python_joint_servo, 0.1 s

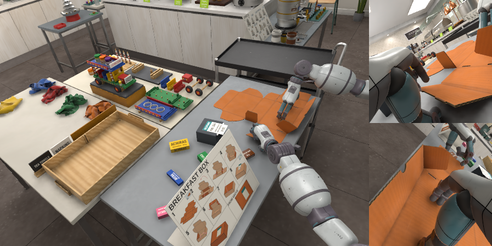R joints 74 21 -30 70 72 -88 -73, 832 -130 22, 12 2 -99, -7 100 1, 90, tips 19 2 152, 28 112 154, 6 113 154. L joints 55 41 -36 98 42 -28 8, 838 169 36, 47 -27 -84, -74 40 -54, 40, tips 22 -16 145, 22 -99 147, 9 -54 93. Torso joints 439. Base. Camera 383 1022 959, 58 -50 -64, -72 -69 -11
right.servo_j([1.291, 0.374, -0.523, 1.222, 1.254, -1.540, -1.280])
right.gripper.move(0.090)
right.move_thumb(0.019, 0.002, 0.152)
right.move_index(0.028, 0.112, 0.154)
right.move_middle(0.006, 0.113, 0.154)
left.servo_j([0.966, 0.708, -0.631, 1.706, 0.730, -0.492, 0.139])
left.gripper.move(0.040)
left.move_thumb(0.022, -0.016, 0.145)
left.move_index(0.022, -0.099, 0.147)
left.move_middle(0.009, -0.054, 0.093)
torso.move(0.439)
base.move(0.000, 0.000, 0.000)

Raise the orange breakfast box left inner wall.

right.servo_j([1.280, 0.365, -0.531, 1.184, 1.248, -1.522, -1.314])
right.gripper.move(0.088)
right.move_thumb(0.021, 0.005, 0.154)
right.move_index(0.030, 0.113, 0.154)
right.move_middle(0.006, 0.112, 0.154)
left.servo_j([0.984, 0.664, -0.625, 1.706, 0.688, -0.535, 0.156])
left.gripper.move(0.039)
left.move_index(0.022, -0.099, 0.146)
left.move_middle(0.009, -0.055, 0.093)
torso.move(0.437)
